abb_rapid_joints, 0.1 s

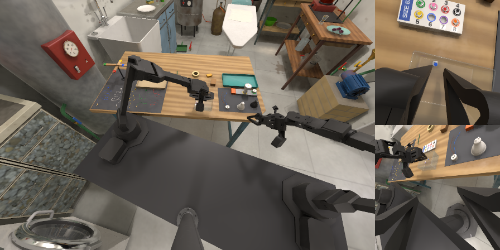R joints 46 -12 133 53 19 149, 301 -147 181, 31 69 -65, 60 -67 -43, 66. L joints 47 30 93 -29 48 -103, 452 161 40, 40 9 -91, 21 -98 -1, 20. Camera -144 25 691, 48 19 -85, 37 -93 0
T_ROB_R: MoveAbsJ [45.6,-12.0,132.6,53.4,19.1,149.5], vmax, fine, tool0;
T_ROB_R: g_MoveTo 66.0;
T_ROB_L: MoveAbsJ [46.6,29.9,93.4,-28.7,47.8,-103.4], vmax, fine, tool0;
T_ROB_L: g_MoveTo 19.9;

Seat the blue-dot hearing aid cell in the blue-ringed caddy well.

T_ROB_L: MoveAbsJ [46.1,30.8,93.4,-29.0,47.1,-103.2], vmax, fine, tool0;
